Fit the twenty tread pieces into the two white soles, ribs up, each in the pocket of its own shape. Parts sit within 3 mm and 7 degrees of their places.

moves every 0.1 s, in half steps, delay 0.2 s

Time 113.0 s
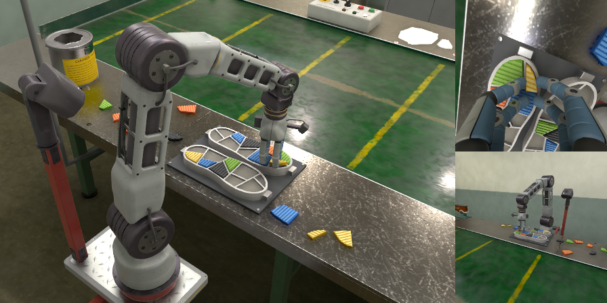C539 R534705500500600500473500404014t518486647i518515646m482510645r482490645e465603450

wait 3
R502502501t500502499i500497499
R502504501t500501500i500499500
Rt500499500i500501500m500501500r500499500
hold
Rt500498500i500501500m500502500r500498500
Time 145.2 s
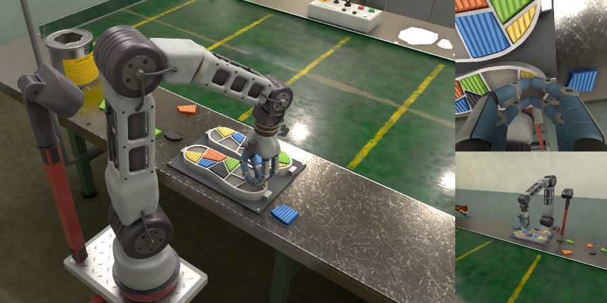C539 R523706480491599493568501426000t518492643i518505643m482505645r482494645e456601443

R519476476496532495500t500469502i500534503m500534502r500467502
R528484465497554494500t500479500m500526501
R535492453497574489500
R540500445498588487500
R541506443498594487500i500502500
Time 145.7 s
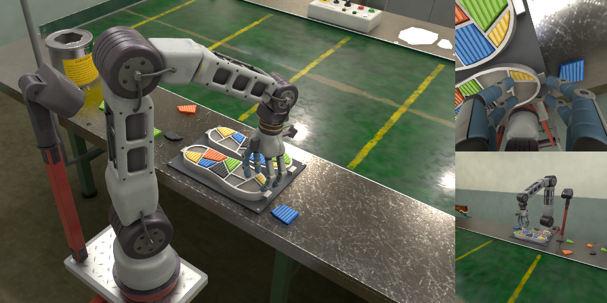C539 R527702476491599493550498414057t518462647i518535647m482535647r482465647e455601442

R538516448500596488500
R531524460502596489500
R519532472502588492500
R509534485501572494500
R503530495501552494500
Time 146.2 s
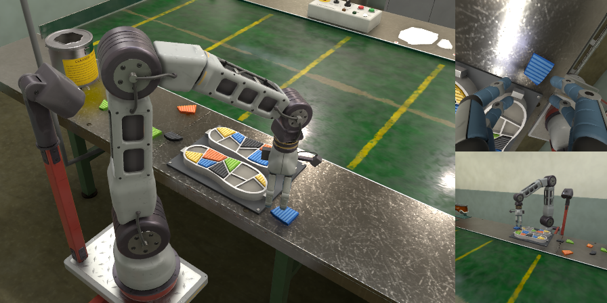C539 R537706462497600498464498407064t519460646i518540647m482540647r482460646e457601441

R500522500502532497500
R500514500501516498500
R500506500
hold
hold
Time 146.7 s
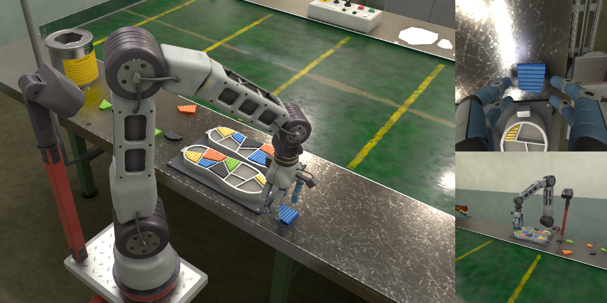C539 R538712461500600500435500424064t519460646i518540647m482540647r482460646e458601442

hold
hold
R500514500t500503500i500496500m500496500r500503500
R499524502t500507500i500493500m500493500r500507500
R499526502t500510500i500490500m500490500r500510500
R500516500t500504500i500498500m500497500r500503500
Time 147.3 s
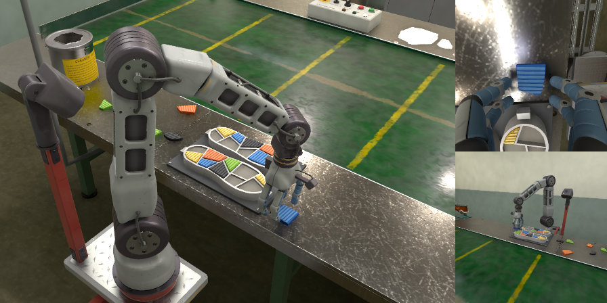C539 R537714461500600500435500424058t519463646i518537647m482537647r482463646e460602442

R500508500t500504500i500493499m500493499r500507499
Rt500505499i500491498m500490498r500509498
hold
Rt500506499i500491499r500506499
Rm500497500r500503500
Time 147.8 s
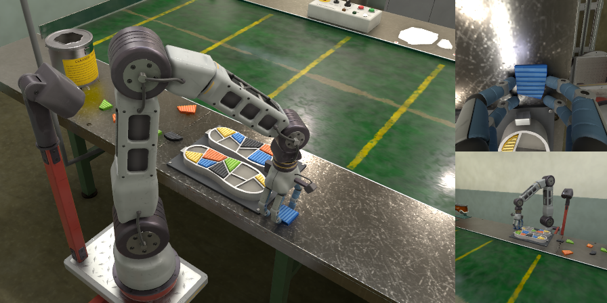C539 R537716461500600500435500424046t518469646i518531646m482527645r482473645e461602442

R500500500500498500500
R500494500500496500500
R500486500500482500500
R500478500502462501500
R499470502502438501500i500493499
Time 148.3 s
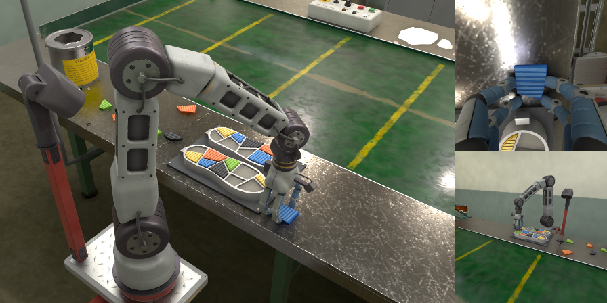C539 R537715461500600500437500423044t518469646i518530646m482523645r482477645e460602442

R498464503500414500500r500499500
R493460512500398500500
R487460522500390500500
R480466534500390500500
R471474545500390500500
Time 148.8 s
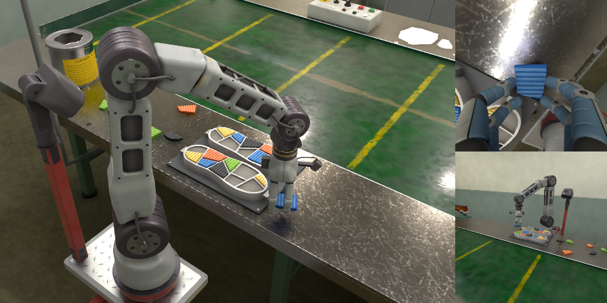C539 R536707463500600500499500400045t518469646i518530646m482523645r482476645e456601441

R468482553500390500500
R465490556501388503500
R466494554501388503500
R468498551502390501500
R471500545502390501500
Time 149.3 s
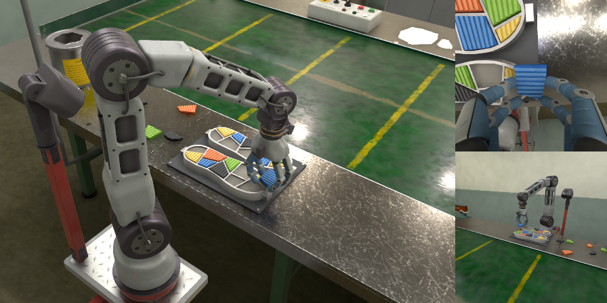C539 R529702475500600500582500443045t518469646i518530646m482523645r482476645e450601440

R476504541502390501500
R479504536502388501500
R482506531502388501500
R484510523500398500500
R490514517500416500500
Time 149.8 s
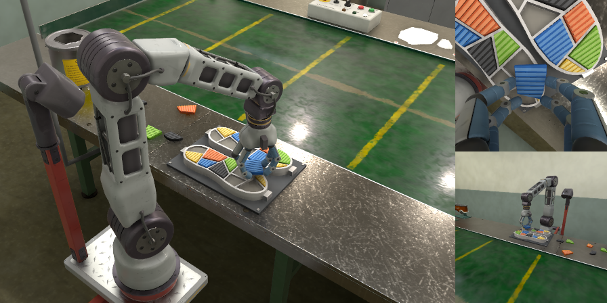C539 R522702486500600500590500544045t518469646i518530646m482523645r482476645e450601439

R494514510502440501500
R498512503502464501500
R500508500500482500500
R500504500
hold
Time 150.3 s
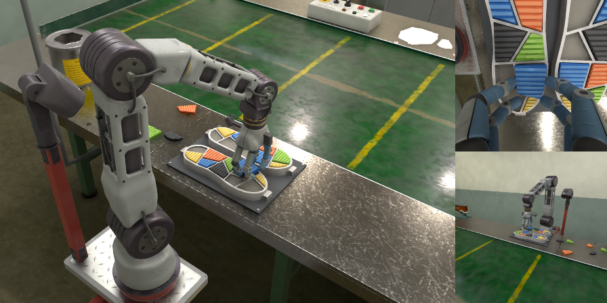C539 R520705489500600500560500580045t518469646i518530646m482523645r482476645e451601440

hold
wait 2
R500506500t500502500i500497500m500499500
R502512501t500501500i500499500m500499500
Rt500499500i500501500m500501500r500499500
R500504500
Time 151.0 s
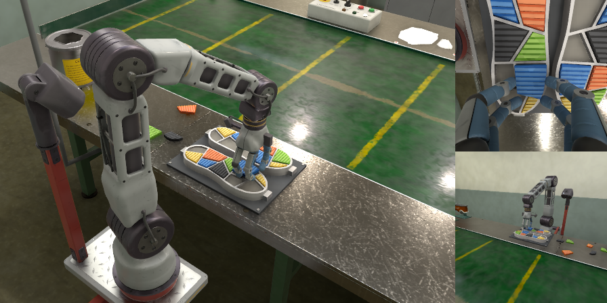C539 R520706489500600500559500581045t518469647i518530647m482523645r482476645e451601440

Rt500499500i500501500m500502500r500498500
R500498500t500499500i500501500m500502500r500498500
R504486498t500495500i500505500m500506500r500494500
R505476496t500494500i500506500m500511501r500490501
R505480496m500511501r500490501
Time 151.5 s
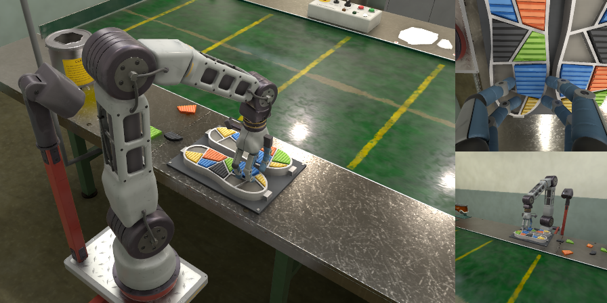C539 R520706489500600500559500581051t518466647i518533647m482526645r482473645e452601440

R503490499t500499500r500493501
hold
Rm500502500
hold
R499500502498500499500t500503500i500496500m500496500r500503500
R497498505498500496500t500507500i500493500m500492500r500507500
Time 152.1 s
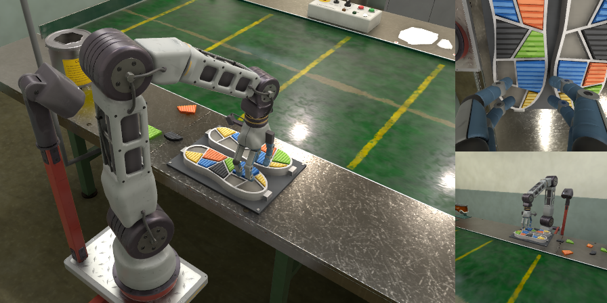C539 R521703488500600500559500581059t518462647i518537647m482537646r482463646e451601440

R496496507497500494500t500510500i500490500m500489500r500510500
R498498503495500492500t500511500i500489500m500489500r500511500
R499500502494500494500t500511500i500488500m500489500r500511500
R500500500496500495500t500511500i500488500m500489500r500511500
R499500502497500494500t500511500i500488500m500488500r500511500
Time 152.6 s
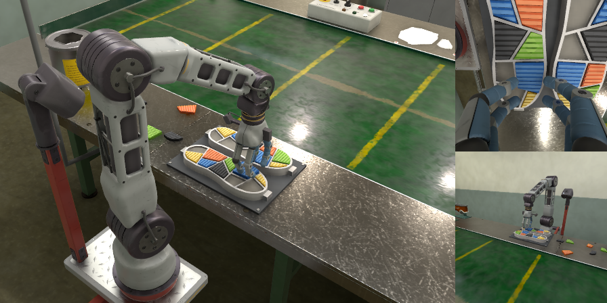C539 R521703489504600497559500581036t518474647i518526647m482525647r482474646e450601439

R500500500495500492500t500503500i500495500m500496500r500505500
R499500502495500492500t500509497i500486495m500487495r500513496
R499500502495500492500t500502500i500498500m500499500r500501500
Rt500503501i500498501m500498501r500502501
Rt500506498i500492497m500492497r500508497
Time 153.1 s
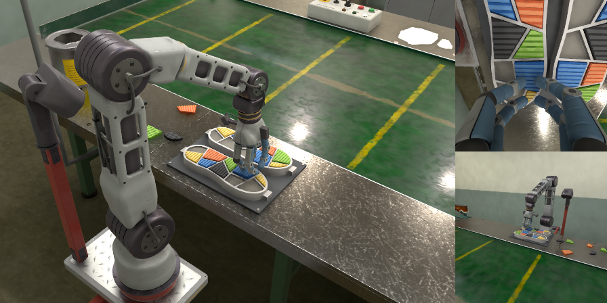C539 R521703489510599493559500581006t518488645i518510645m482510645r482489645e449601438

R498502499t500519490i500473485m500473486r500527486
Rt500499500i500502501m500501501r500499501
R500508500
R500516500t500496502i500507503m500506503
R500524500m500503501
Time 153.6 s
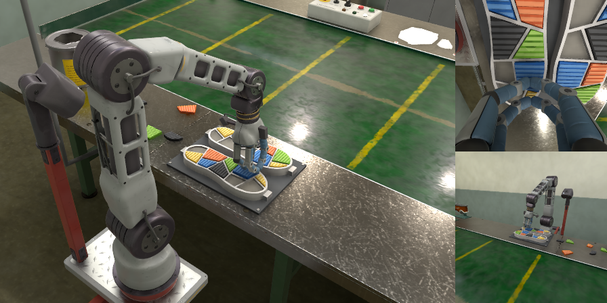C539 R521703489511599492559500581001t518490645i518508645m482508645r482491645e449601438

R500530500
R500528500t500499501
R500528500t500501501i500498500m500496499r500504499
Rt500506499i500490497m500488495r500512495
Rt500512495i500482492m500480490r500520490
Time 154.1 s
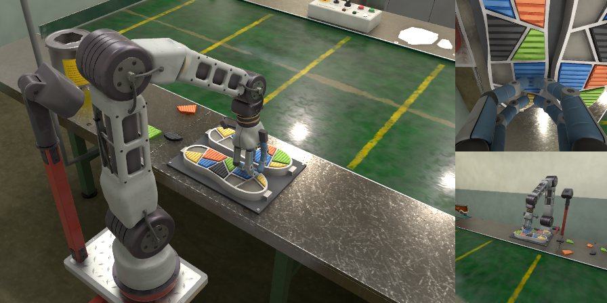C539 R521706489510599493559500581004t518490645i518510645m482510646r482490646e450601439

Rt500514494i500480490m500480489r500520489
R502520504t501511496i500485492m500483491r500517491
R496500507t501501500i500496498m500493496r500506496
R484482516t501484503i500517503m500514501r500485501
R463474531t500473503i500531503m500529502r500471502
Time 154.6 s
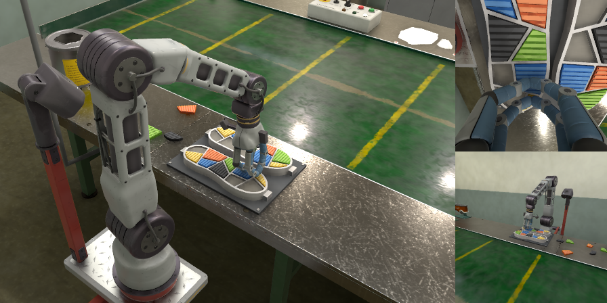C539 R520706489509599493558500581000t518493643i518504643m482505644r482495644e450601439

R441476549t500474503i500530504m500529503r500471503
R419486566502500501500t500485501i500519501
R404492576502500504500i500508500
R397496581
R396496582502502504500
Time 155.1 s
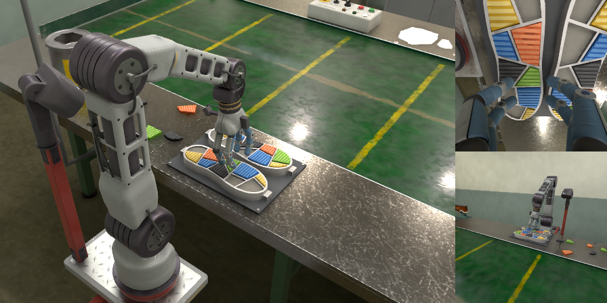C539 R504701503510599493559500581055t518464647i518535647m482535647r482465647e448601436

R395496584
R396498585504500505500
R396500585
R395500584503500506500
R395500584
